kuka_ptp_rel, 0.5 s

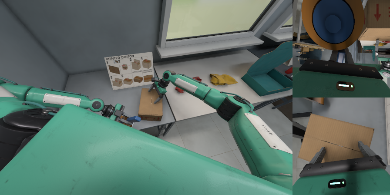R joints 66 5 -89 66 100 -70 -77, 545 135 930, -35 40 -85, 75 66 0, 110. L joints 31 83 -81 138 108 -18 101, 281 185 1002, 9 -83 -55, 99 5 9, 22. Torso joints 786. Base. Camera 119 27 1565, 52 20 -83, 36 -93 0

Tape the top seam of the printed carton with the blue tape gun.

R: PTP_REL {A1 -0.02, A2 -0.03, A3 -0.05, A4 0.05, A5 -0.07, A6 0.07, A7 0.09}
R: GRIP(110.0)
L: PTP_REL {A1 -18.27, A2 -15.87, A3 17.05, A4 -2.68, A5 19.08, A6 8.29, A7 -14.56}
L: GRIP(0.3)
